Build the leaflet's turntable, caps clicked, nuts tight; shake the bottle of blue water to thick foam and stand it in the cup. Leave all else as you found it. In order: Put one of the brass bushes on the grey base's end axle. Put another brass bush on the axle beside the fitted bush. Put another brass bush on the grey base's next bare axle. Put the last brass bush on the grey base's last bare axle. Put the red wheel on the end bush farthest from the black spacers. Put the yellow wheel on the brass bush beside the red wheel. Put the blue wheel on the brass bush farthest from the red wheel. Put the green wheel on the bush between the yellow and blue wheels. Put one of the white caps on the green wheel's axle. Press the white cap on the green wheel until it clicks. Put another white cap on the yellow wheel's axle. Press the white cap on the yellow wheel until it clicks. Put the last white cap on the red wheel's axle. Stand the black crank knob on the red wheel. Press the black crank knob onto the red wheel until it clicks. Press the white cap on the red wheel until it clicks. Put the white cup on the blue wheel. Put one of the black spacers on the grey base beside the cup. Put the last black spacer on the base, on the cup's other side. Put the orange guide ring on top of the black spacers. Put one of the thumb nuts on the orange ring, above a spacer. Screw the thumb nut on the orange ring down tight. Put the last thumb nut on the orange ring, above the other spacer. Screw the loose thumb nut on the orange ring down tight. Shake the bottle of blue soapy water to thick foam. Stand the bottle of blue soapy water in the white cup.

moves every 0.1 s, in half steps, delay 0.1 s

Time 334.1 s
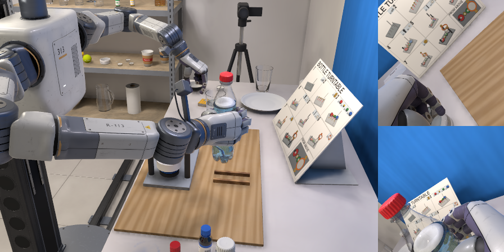C528 R523588454510520597599496490050t513515624i521579625m503580625r488581622l472576609e417566383 L509632580500600500404500529014t515474624i515432626m506457574r491460566l479461559e435581655

R497702502504500544500
R508594497502500520500
hold
hold
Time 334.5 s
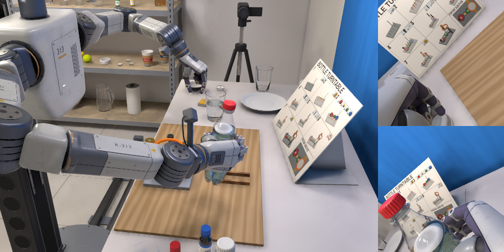C528 R523613455506520598598515490050t513515624i521579625m503580625r488581622l472576609e422572385 L509632580500600500404500529014t515474624i515432626m506457574r491460566l479461559e435581655

hold
hold
hold
R502502496
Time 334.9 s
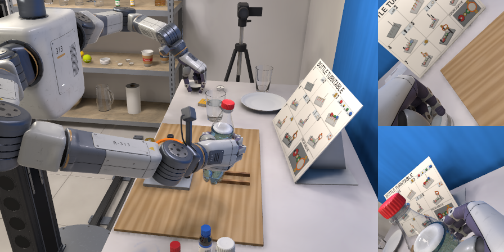C528 R522612455506521598598515490050t513515624i521579625m503580625r488581622l472576609e422572385 L508631581500600500404500528014t515474624i515432626m506457574r491460566l479461559e435581655

R500500497
hold
hold
R503354500500500468500
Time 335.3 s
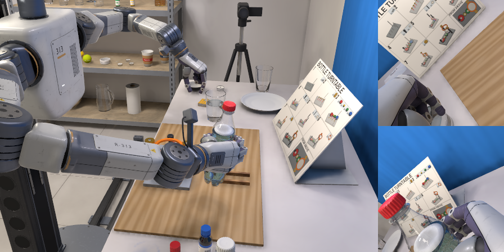C528 R522613455506521598598514490050t513515624i521579625m503580625r488581622l472576609e423572385 L508631581500600500404500529014t515474624i515432626m506457574r491460566l479461559e435581655

R498256501496500446500
R494408502499500481500
R492642503500500532500
R505568497502500513500
